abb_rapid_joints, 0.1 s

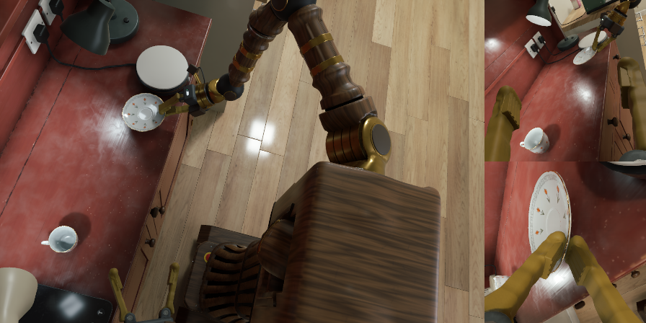R joints 119 48 -1 114 129 -41 72, 480 -355 57, 77 28 -57, -54 -19 -82, 2. L joints 126 52 22 136 89 -37 -22, 382 88 257, 36 -93 -10, -92 -34 -22, 100. Torso joints 477. Camera 318 124 1037, -8 -37 -93, -96 -22 17
T_ROB_R: MoveAbsJ [119.1,47.8,-1.5,113.9,128.7,-40.9,71.7], vmax, fine, tool0;
T_ROB_R: g_MoveTo 2.0;
T_ROB_L: MoveAbsJ [126.0,52.1,21.7,135.8,88.9,-36.8,-22.4], vmax, fine, tool0;
T_ROB_L: g_MoveTo 100.0;
Set_torso [476.9];

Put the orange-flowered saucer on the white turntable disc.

T_ROB_R: MoveAbsJ [123.2,47.9,-3.3,115.9,129.0,-39.7,71.6], vmax, fine, tool0;
T_ROB_R: g_MoveTo 0.0;
T_ROB_L: MoveAbsJ [126.1,52.1,21.8,135.9,89.0,-36.8,-22.4], vmax, fine, tool0;
